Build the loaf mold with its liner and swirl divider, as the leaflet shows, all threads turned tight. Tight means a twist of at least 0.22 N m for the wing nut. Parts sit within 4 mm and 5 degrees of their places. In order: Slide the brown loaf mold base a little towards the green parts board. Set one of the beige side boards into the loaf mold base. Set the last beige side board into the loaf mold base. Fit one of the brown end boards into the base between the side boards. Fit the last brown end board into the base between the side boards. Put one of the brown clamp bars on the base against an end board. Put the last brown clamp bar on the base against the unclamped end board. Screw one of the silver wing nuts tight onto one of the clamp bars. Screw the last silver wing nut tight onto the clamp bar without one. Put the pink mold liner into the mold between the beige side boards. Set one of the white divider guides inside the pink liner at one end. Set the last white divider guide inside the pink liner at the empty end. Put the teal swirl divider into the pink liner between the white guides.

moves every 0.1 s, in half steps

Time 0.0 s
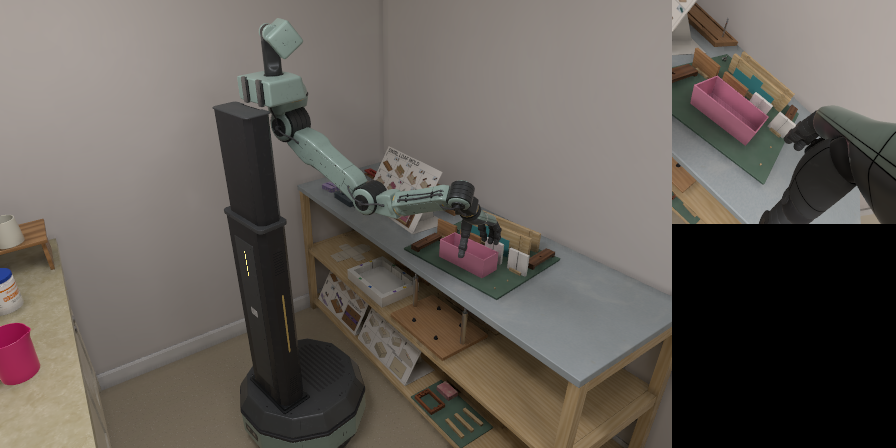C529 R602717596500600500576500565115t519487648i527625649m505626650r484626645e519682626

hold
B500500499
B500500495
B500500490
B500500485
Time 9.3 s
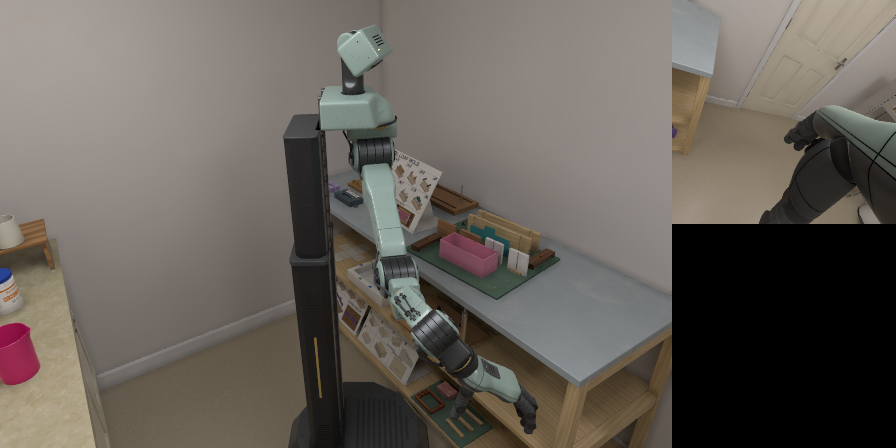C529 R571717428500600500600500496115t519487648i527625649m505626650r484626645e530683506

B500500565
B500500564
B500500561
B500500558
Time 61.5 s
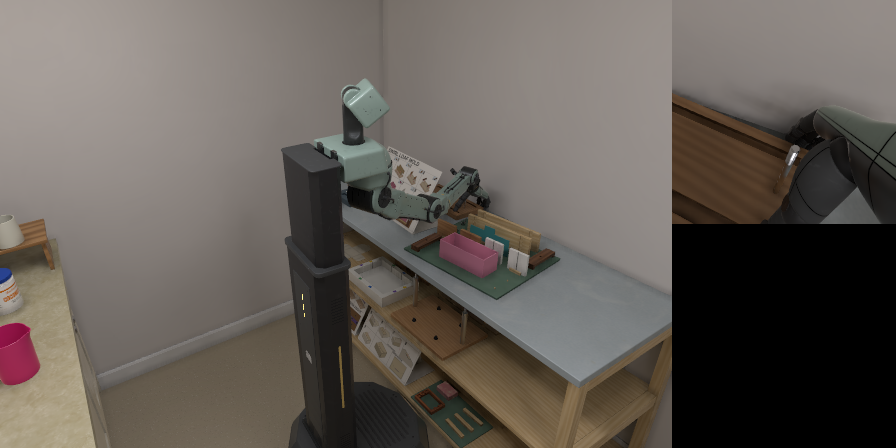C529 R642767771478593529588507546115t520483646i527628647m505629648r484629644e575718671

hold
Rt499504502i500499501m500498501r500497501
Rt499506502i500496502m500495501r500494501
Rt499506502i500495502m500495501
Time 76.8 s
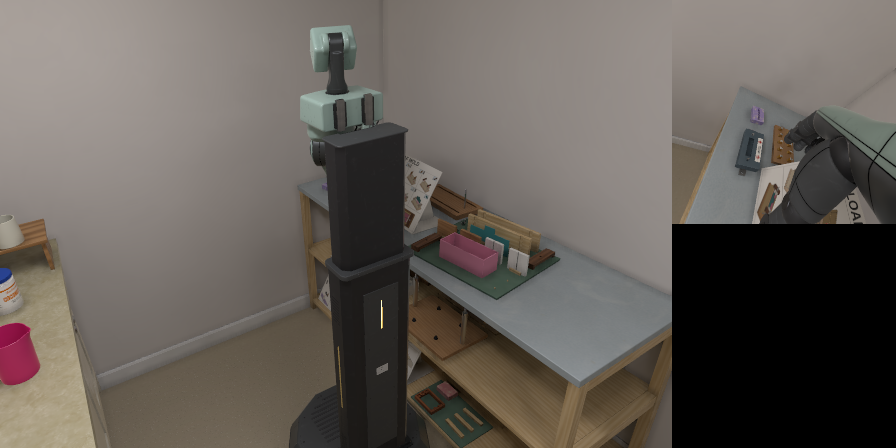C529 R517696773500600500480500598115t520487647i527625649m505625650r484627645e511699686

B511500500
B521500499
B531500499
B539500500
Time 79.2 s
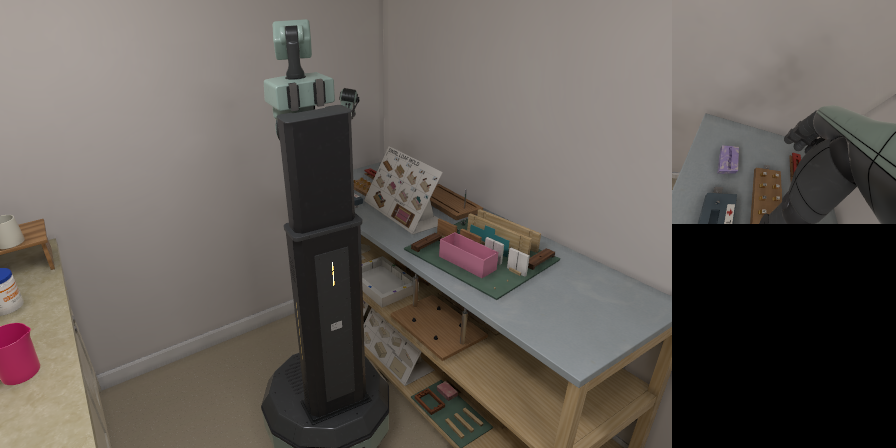C529 R501696830500600500491500600115t520487647i527625649m505625650r484627645e484699745

B501500464
B501500460
B501500456
R502500500 B501500453
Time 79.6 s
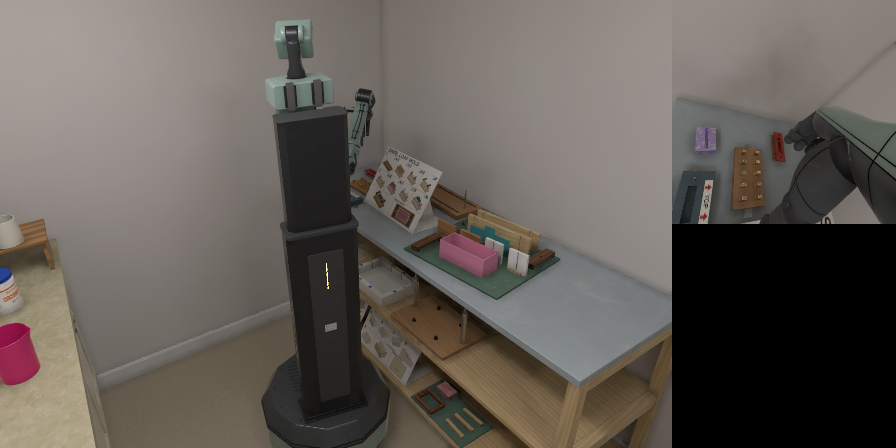C529 R522696825500600500503500600115t520487647i527625649m505625650r484627645e495699742

B501500450
B502500447
B502500444
B502500441
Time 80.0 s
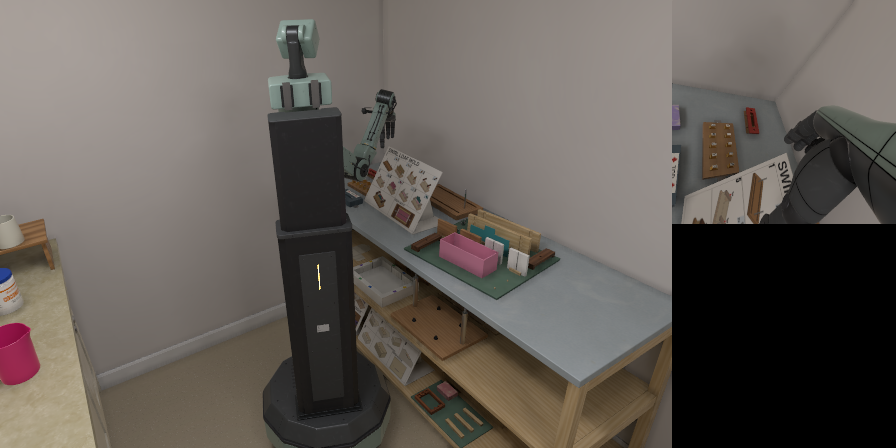C529 R550696813500600500520500598115t520487647i527625649m505625650r484627645e509699737

B502500439
R501498498 B502500436
B502500434
B502500433
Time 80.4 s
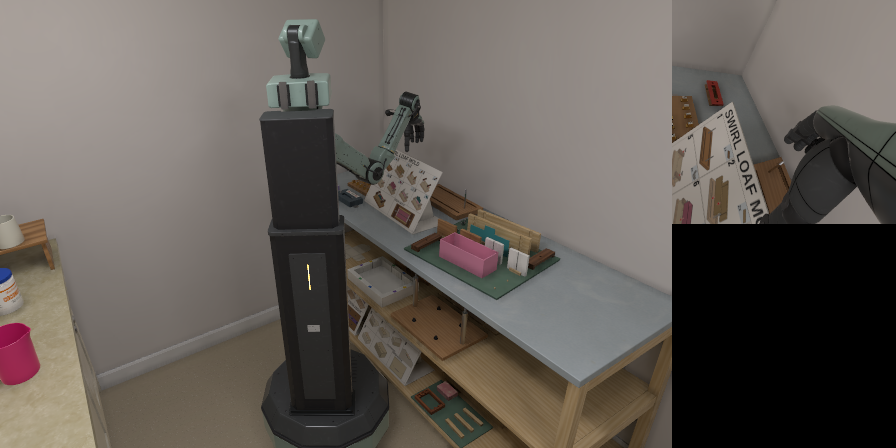C529 R580696794500600500539500592115t520487647i527625649m505625650r484627645e524699727

B502500432
B502500432
B502500431
B502500430
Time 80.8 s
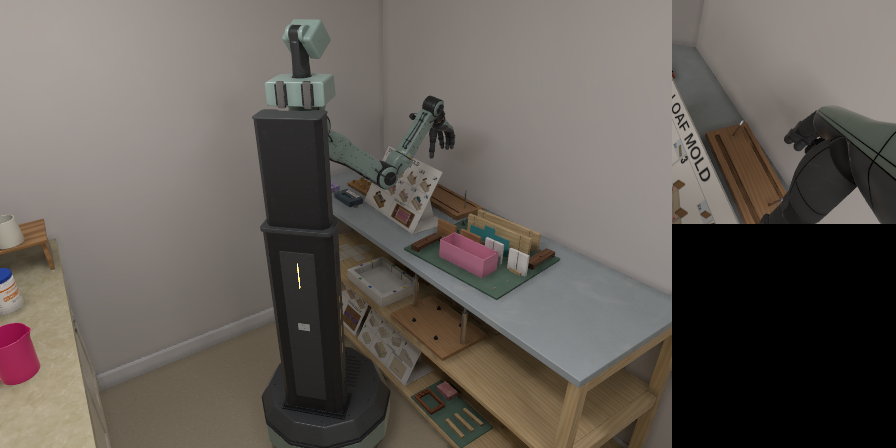C529 R606696767500600500558500582115t520487647i527625649m505625650r484627645e537699714

B502500430
B502500430
B502500431
B502500431
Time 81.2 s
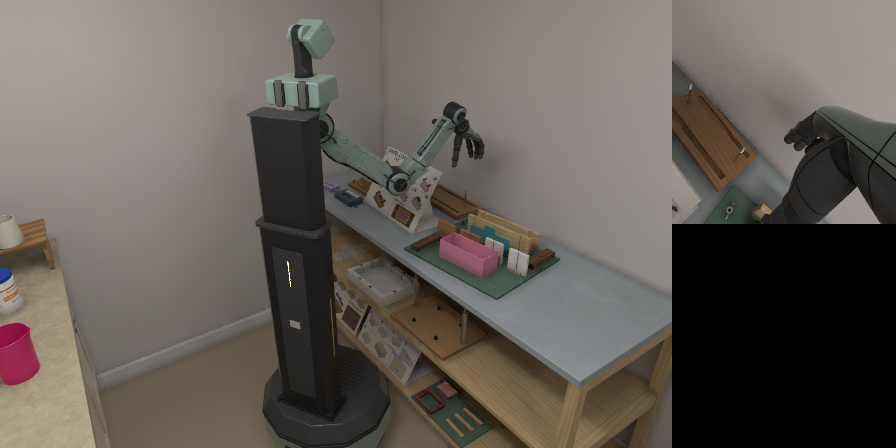C529 R627696735500600500574500567115t520487647i527625649m505625650r484627645e548699697

B502500432
B502500434
B502500436
B502500438
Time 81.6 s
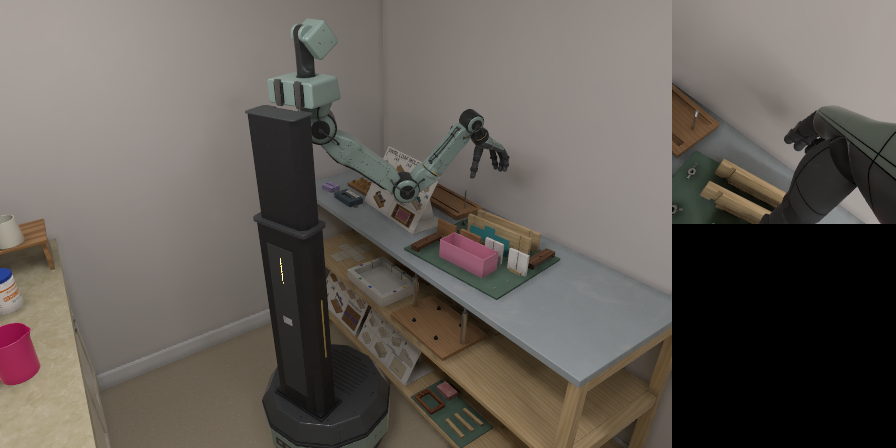C529 R639696701500600500586500551115t520487647i527625649m505625650r484627645e555699680

B502500440
B502500443
R499500502 B502500445
B501500448
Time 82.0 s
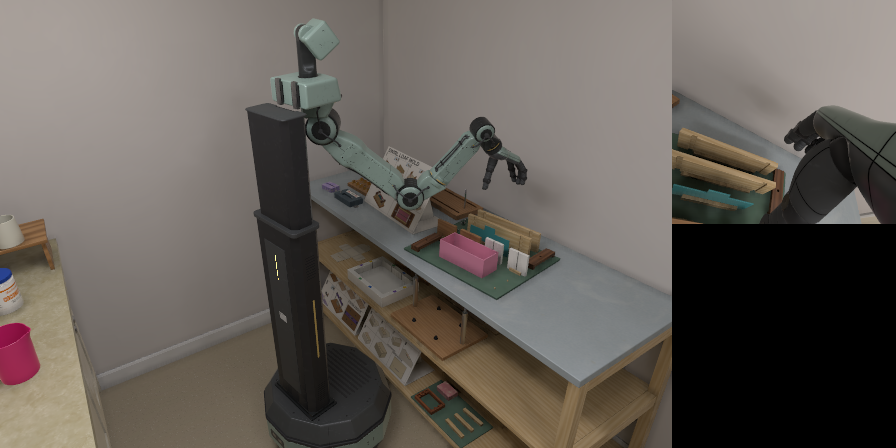C529 R645696670500600500594500535115t520487647i527625649m505625650r484627645e558699664

B501500452
B502500456
B502500458
B501500462
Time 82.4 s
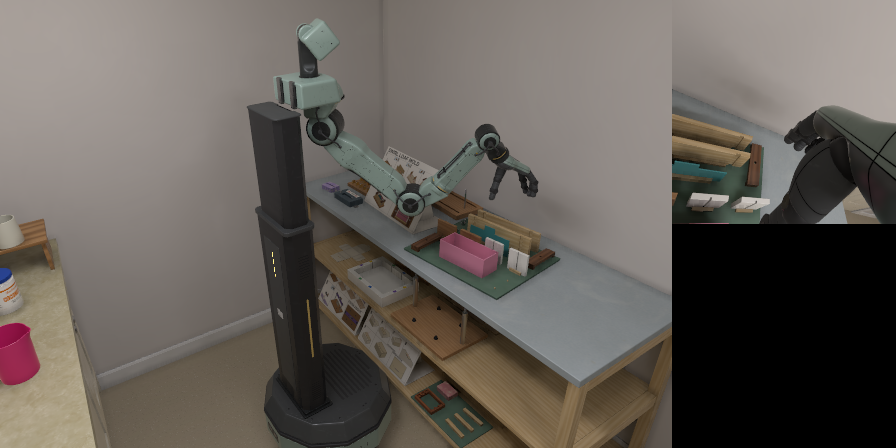C529 R645696646500600500598500522115t520487647i527625649m505625650r484627645e558699652

B501500466
B501500470
R500500502 B501500474
B500500479
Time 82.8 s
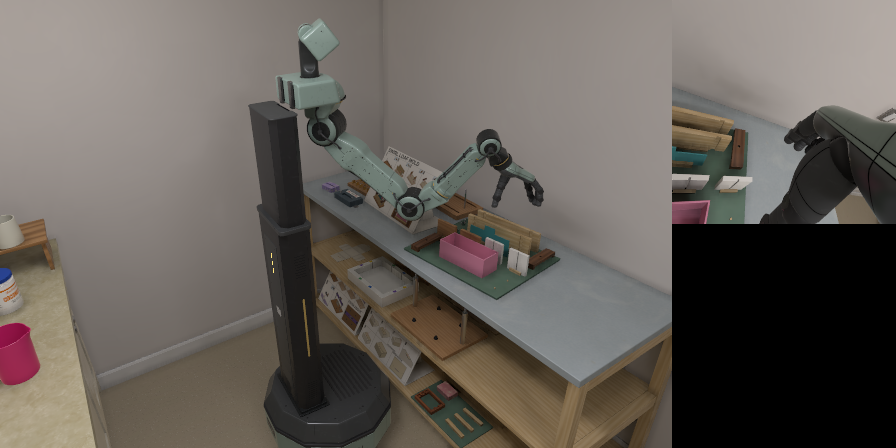C529 R643696631500600500599500513115t520487647i527625649m505625650r484627645e557699643

B500500484
R500498502 B501500488
B501500492
R500500502
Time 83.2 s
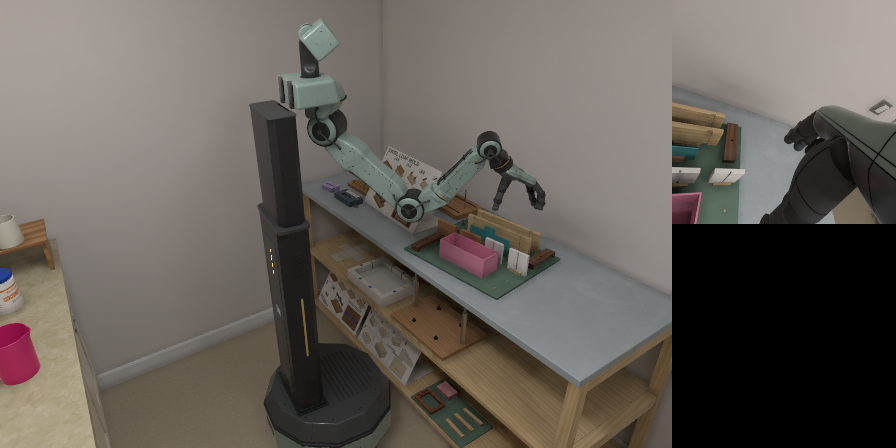C529 R642695625500600500599500510115t520487647i527625649m505625650r484627645e556699640

hold
hold
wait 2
Ri501501500m501500500r500492501
Ri502501500m502500500r500458497
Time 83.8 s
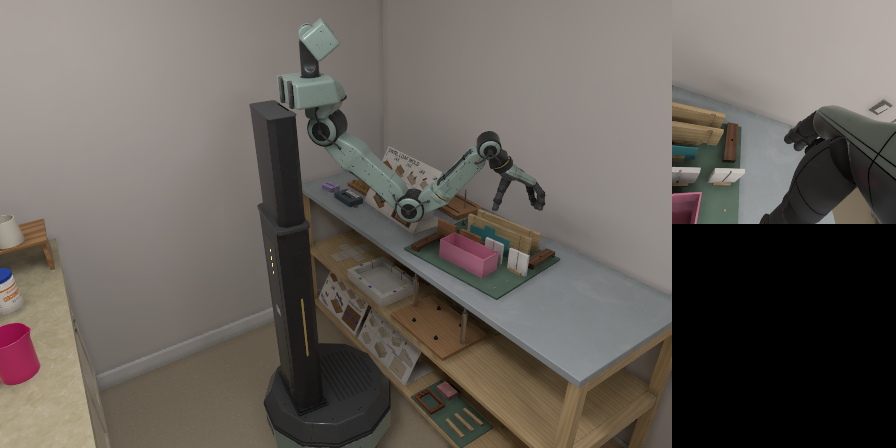C529 R642696625500600500599500510115t520487647i527625649m505625650r484625645e556699640

Ri503500500m503500500r501431472
Ri503500500r503437442
Rr504468442
hold
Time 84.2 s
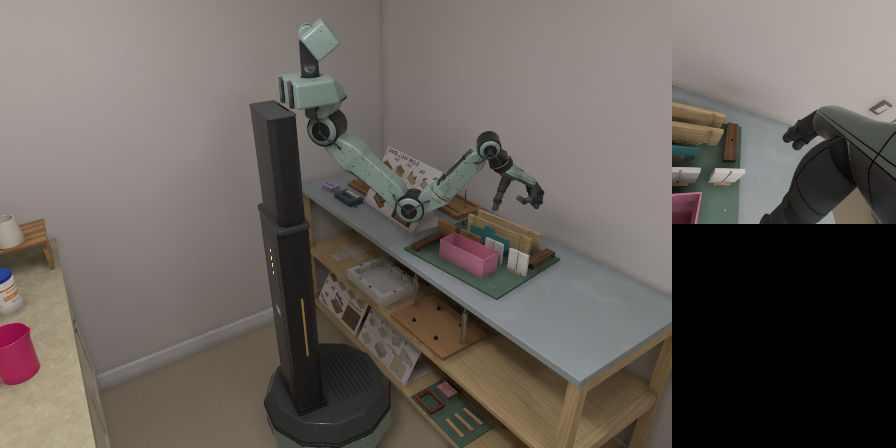C529 R642696626500600500599500510115t520487647i531625649m508625650r487549592e556699640

Rr500500490
Rr500500497
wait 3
R500500498
hold
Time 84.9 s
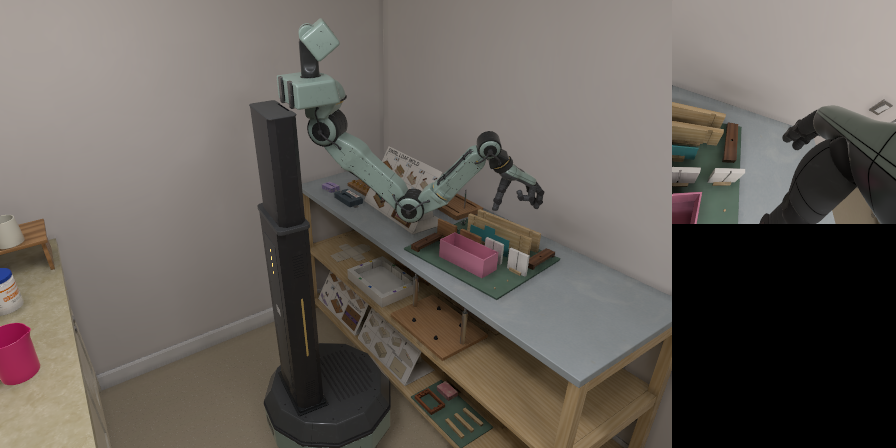C529 R642696625500600500599500510115t520487647i531625649m508625650r486549580e556699640

hold
hold
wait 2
R513494515498498496500t500506502i500496501m500499500
R527494532497494494500t500510502i500493501m500495500
